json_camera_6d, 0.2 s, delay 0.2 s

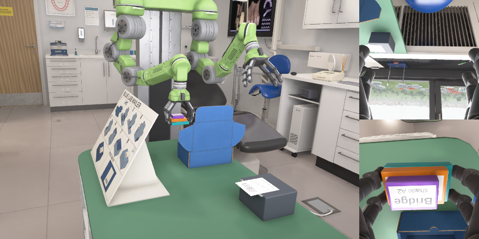R -5 3 1324, -3 96 27, 94 -7 34, 80, tips 19 -48 147, 18 47 147, -18 47 147, -18 -49 147. L 342 -155 1178, 17 92 -35, 94 -4 34, 126, tips 18 73 147, 18 -73 147, -18 -73 147, -18 73 147. Base. Camera 1216, 3 -96 -27
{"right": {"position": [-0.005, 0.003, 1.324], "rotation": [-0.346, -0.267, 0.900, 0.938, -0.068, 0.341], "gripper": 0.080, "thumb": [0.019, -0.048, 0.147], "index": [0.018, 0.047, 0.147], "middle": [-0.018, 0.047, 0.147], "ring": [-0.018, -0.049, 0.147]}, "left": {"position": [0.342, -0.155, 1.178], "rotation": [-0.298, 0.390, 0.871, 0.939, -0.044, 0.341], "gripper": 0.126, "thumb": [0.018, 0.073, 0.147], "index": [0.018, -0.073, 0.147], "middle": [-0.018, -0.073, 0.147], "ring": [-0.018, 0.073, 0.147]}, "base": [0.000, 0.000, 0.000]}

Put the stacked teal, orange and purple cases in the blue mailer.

{"right": {"position": [0.042, 0.012, 1.245], "rotation": [-0.346, -0.267, 0.900, 0.938, -0.066, 0.341], "gripper": 0.065, "thumb": [0.019, -0.036, 0.146], "index": [0.018, 0.028, 0.146], "middle": [-0.018, 0.028, 0.146], "ring": [-0.018, -0.029, 0.146]}, "left": {"position": [0.309, -0.097, 1.172], "rotation": [-0.355, 0.070, 0.932, 0.934, 0.071, 0.351], "gripper": 0.096, "thumb": [0.018, 0.057, 0.147], "index": [0.018, -0.053, 0.147], "middle": [-0.018, -0.053, 0.147], "ring": [-0.018, 0.053, 0.147]}, "base": [0.000, 0.000, 0.000]}
